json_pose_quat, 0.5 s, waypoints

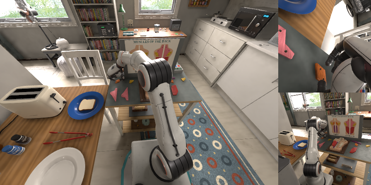R 721 295 796, 25 -15 -96, 21 97 -10, 27, tips 24 33 155, 23 101 156, 9 62 105, -14 57 94, -31 56 85. Base. Camera 20 150 1392, 66 -6 -75, -9 -100 0
{"arm": {"position": [0.721, 0.295, 0.796], "rotation": [0.132, 0.097, 0.984, -0.062], "gripper": 0.027, "thumb": [0.024, 0.033, 0.155], "index": [0.023, 0.101, 0.156], "middle": [0.009, 0.062, 0.105], "ring": [-0.014, 0.057, 0.094], "little": [-0.031, 0.056, 0.085]}, "base": [0.000, 0.000, 0.000]}

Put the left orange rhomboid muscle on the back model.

{"arm": {"position": [0.721, 0.295, 0.782], "rotation": [0.132, 0.095, 0.984, -0.067], "gripper": 0.023, "thumb": [0.024, 0.038, 0.155], "index": [0.023, 0.098, 0.156], "middle": [0.009, 0.062, 0.106], "little": [-0.030, 0.056, 0.085]}}
